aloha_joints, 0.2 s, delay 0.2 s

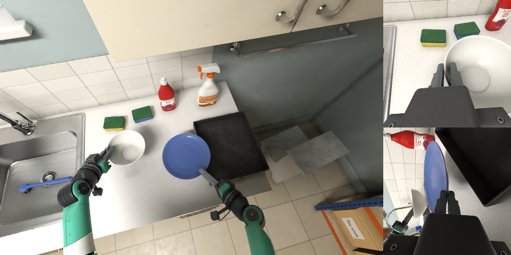R joints -2 4 70 69 -38 7, 433 -43 1000, 67 60 -43, -33 -28 -90, 3. L joints 21 16 74 23 -44 -21, 516 327 1034, 77 1 -64, 11 -99 12, 11. Torso joints 507. Base. Head 0 63. Camera 263 0 1724, 45 0 -89, 0 -100 0
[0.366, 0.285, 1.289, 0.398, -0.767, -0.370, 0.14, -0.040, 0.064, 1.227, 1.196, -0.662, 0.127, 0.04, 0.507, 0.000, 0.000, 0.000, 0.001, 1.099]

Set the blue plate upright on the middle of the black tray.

[0.357, 0.284, 1.296, 0.394, -0.772, -0.365, 0.00, -0.029, 0.072, 1.216, 1.221, -0.656, 0.106, 0.00, 0.507, 0.000, 0.000, 0.000, 0.004, 1.100]
